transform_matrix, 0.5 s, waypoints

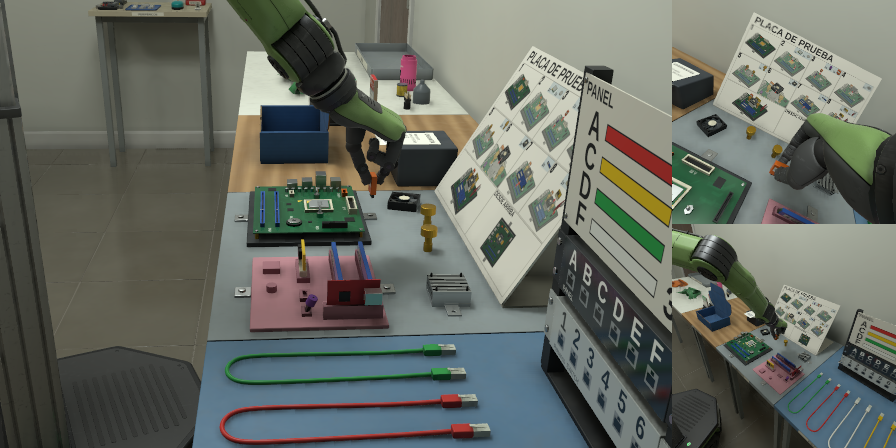R 373 -550 922, 7 15 -99, 93 -37 1, 0, tips 15 38 124, 16 56 125, 7 45 62, -10 43 56. Base. Camera -118 -1432 1273, 41 83 -39, 90 -43 2
matrix: 0.360 0.930 0.071 0.373 0.918 -0.367 0.153 -0.550 0.168 0.010 -0.986 0.922; gripper: 0.000; thumb: 0.015 0.038 0.124; index: 0.016 0.056 0.125; middle: 0.007 0.045 0.062; ring: -0.010 0.043 0.056
base: 0.000 0.000 0.000

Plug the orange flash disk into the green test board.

matrix: 0.371 0.924 0.092 0.419 0.912 -0.381 0.152 -0.449 0.175 0.028 -0.984 0.960; gripper: 0.001; thumb: 0.018 0.051 0.119; index: 0.018 0.043 0.121; ring: -0.010 0.042 0.056
